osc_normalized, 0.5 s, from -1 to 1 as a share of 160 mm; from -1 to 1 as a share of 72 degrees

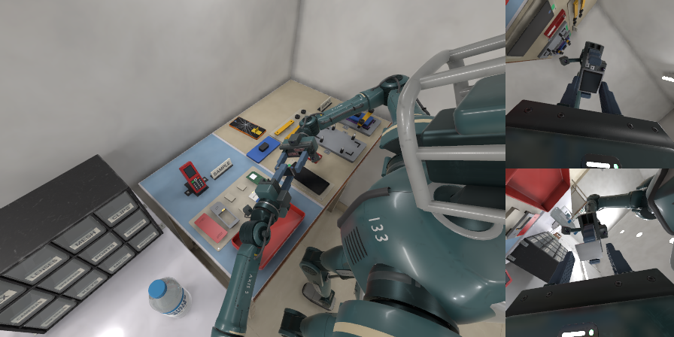R 336 -142 177, 0 100 0, -87 0 50, 59. L 333 -117 180, 0 -100 0, 51 0 86, 36. Base. Camera 233 295 715, 29 -56 -78, -89 -45 0

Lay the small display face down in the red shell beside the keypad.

[-0.002, 0.021, -0.003, 0.000, 0.000, 0.007, -0.02, 0.000, 0.000, 0.000, 0.000, 0.000, 0.000, 0.38, 0.000, 0.000, 0.000]
